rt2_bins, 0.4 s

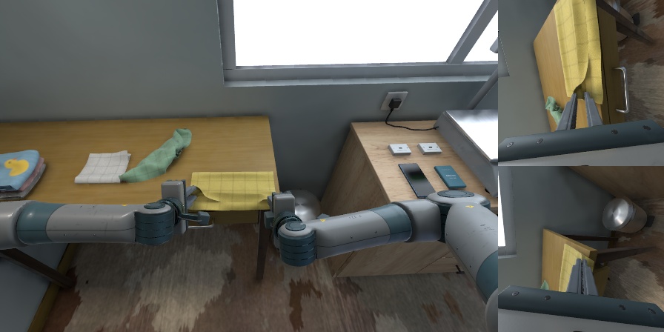R 534 -94 864, 79 6 -61, -61 0 -79, 2. L 569 150 870, 74 -9 -66, -67 1 -75, 18. Base. Head -3 49. Camera 133 -4 1488, 66 -3 -75, -5 -100 0

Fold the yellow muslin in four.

0 127 128 128 128 125 128 255 122 129 132 129 129 128 206 128 128 128 128 128
